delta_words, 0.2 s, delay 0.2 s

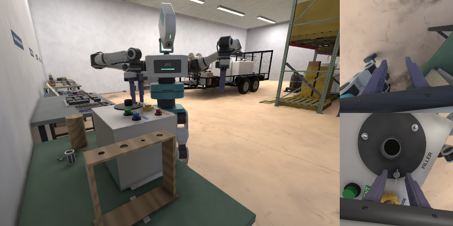R -190 190 900, 0 100 0, 66 0 75, 45. L 308 133 941, 0 100 0, -22 0 -98, 47. Base. Camera 522, 0 28 96, 100 2 0

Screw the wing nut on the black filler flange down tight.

R right 0 tipaway 0 close 40 L right 0 B500500500
